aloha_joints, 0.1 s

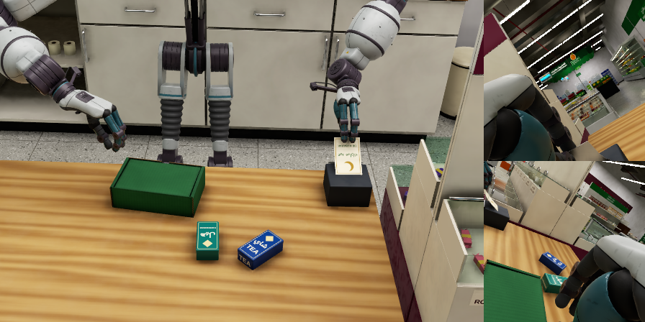R joints 51 58 -48 109 95 -41 -33, 640 -167 187, 14 33 -93, 46 81 35, 20, tips 21 38 153, 30 78 155, 6 78 154. L joints 78 93 -117 124 -61 -53 138, 512 484 147, 70 3 -71, -71 -2 -71, 0, tips 22 -49 152, 29 -65 154, 6 -66 154. Torso joints 539. Base. Camera 2080 185 1152, -82 0 -58, -2 100 2
[1.368, 1.628, -2.043, 2.159, -1.067, -0.919, 2.406, 0.00, 0.022, -0.049, 0.152, 0.029, -0.065, 0.154, 0.006, -0.066, 0.154, 0.897, 1.016, -0.843, 1.895, 1.653, -0.712, -0.578, 0.16, 0.021, 0.038, 0.153, 0.030, 0.078, 0.155, 0.006, 0.078, 0.154, 0.539, 0.000, 0.000, 0.000]

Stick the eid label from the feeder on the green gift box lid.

[1.382, 1.692, -1.988, 2.237, -1.008, -0.867, 2.338, 0.00, 0.023, -0.057, 0.150, 0.029, -0.058, 0.152, 0.006, -0.063, 0.153, 0.898, 1.016, -0.843, 1.894, 1.653, -0.713, -0.578, 0.17, 0.021, 0.038, 0.153, 0.030, 0.078, 0.154, 0.006, 0.078, 0.154, 0.539, 0.000, 0.000, 0.000]
